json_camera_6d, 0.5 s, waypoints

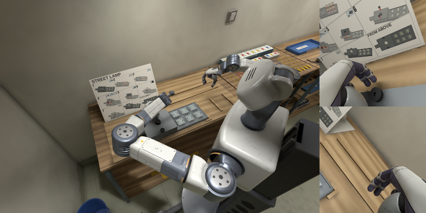R 333 -155 1062, 4 69 72, -71 -49 51, 42, tips 15 18 124, 24 75 126, 6 75 125, -10 40 66, -21 39 60. L -44 49 1022, 3 70 72, 76 45 -48, 56, tips 15 -11 124, 23 -82 125, 6 -82 125, -10 -41 65, -22 -40 59. Base. Camera 854, -4 -69 -72
{"right": {"position": [0.333, -0.155, 1.062], "rotation": [-0.706, 0.532, -0.468, -0.707, -0.493, 0.507], "gripper": 0.042, "thumb": [0.015, 0.018, 0.124], "index": [0.024, 0.075, 0.126], "middle": [0.006, 0.075, 0.125], "ring": [-0.010, 0.040, 0.066], "little": [-0.021, 0.039, 0.060]}, "left": {"position": [-0.044, 0.049, 1.022], "rotation": [0.654, -0.557, 0.512, 0.755, 0.451, -0.476], "gripper": 0.056, "thumb": [0.015, -0.011, 0.124], "index": [0.023, -0.082, 0.125], "middle": [0.006, -0.082, 0.125], "ring": [-0.010, -0.041, 0.065], "little": [-0.022, -0.040, 0.059]}, "base": [0.000, 0.000, 0.000]}

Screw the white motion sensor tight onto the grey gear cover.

{"right": {"position": [0.333, -0.155, 1.062], "rotation": [-0.712, 0.527, -0.464, -0.701, -0.498, 0.511], "gripper": 0.043, "thumb": [0.015, 0.018, 0.125], "index": [0.024, 0.075, 0.126], "middle": [0.006, 0.075, 0.125], "ring": [-0.010, 0.041, 0.065], "little": [-0.022, 0.039, 0.059]}, "left": {"position": [-0.107, 0.063, 0.976], "rotation": [0.486, -0.638, 0.598, 0.873, 0.327, -0.362], "gripper": 0.056, "thumb": [0.016, -0.010, 0.124], "index": [0.023, -0.082, 0.125], "middle": [0.006, -0.084, 0.124], "ring": [-0.010, -0.040, 0.066], "little": [-0.021, -0.039, 0.059]}, "base": [0.000, 0.000, 0.000]}
